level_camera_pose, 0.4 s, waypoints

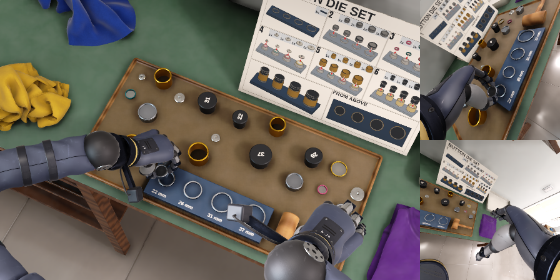R 155 925 244, 0 100 0, 65 0 76, 96, tips 15 -12 123, 21 106 124, 4 106 125, -13 107 122, -28 104 102. L -110 1256 488, 0 100 -1, -87 -1 -49, 22, tips 15 -27 124, 24 -64 126, 5 -64 125, -10 -43 56, -22 -42 51. Camera 1321, 0 91 41, 100 0 0
R539731311500600500565500576096t500500500i500500500m500500500r500500500l500500500 L473814372500600499413499451022t500500500i500500500m500500500r500500500l500500500

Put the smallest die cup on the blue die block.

L474817370500600499412499452007t502479494i498511497m500508497
